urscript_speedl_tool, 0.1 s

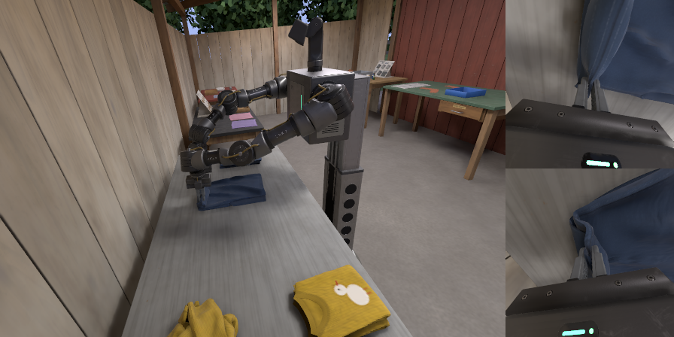R -324 624 1102, -5 100 -1, 99 5 13, 9. L -305 624 960, -4 100 -1, 99 5 13, 8. Base. Camera 680, -4 45 89, 100 9 0

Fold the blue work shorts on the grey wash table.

speedl(in_tool([-0.001, -0.025, 0.030, 0.04, -0.01, 0.00]), a=5) # right
rq_move(241) # right
speedl(in_tool([0.000, -0.027, 0.029, 0.06, -0.01, 0.00]), a=5) # left
rq_move(242) # left
set_base([0.000, 0.000, 0.00])
